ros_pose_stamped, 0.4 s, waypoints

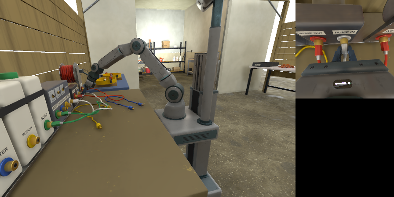R 694 -289 79, 60 -11 -79, 0 -99 14, 21. Base. Camera 412 799 350, -19 -93 -32, -98 21 -3
pose: {position: {x: 0.6939, y: -0.2894, z: 0.0794}, orientation: {x: 0.947, y: 0.023, z: 0.314, w: 0.066}}
gripper: {position: 0.0207}
base: {forward: 0.0000, left: 0.0000, turn_left: 0.000}

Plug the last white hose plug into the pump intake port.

pose: {position: {x: 0.6920, y: -0.2899, z: 0.0803}, orientation: {x: 0.947, y: 0.027, z: 0.315, w: 0.062}}
gripper: {position: 0.0003}
base: {forward: -0.0001, left: 0.0000, turn_left: -0.001}
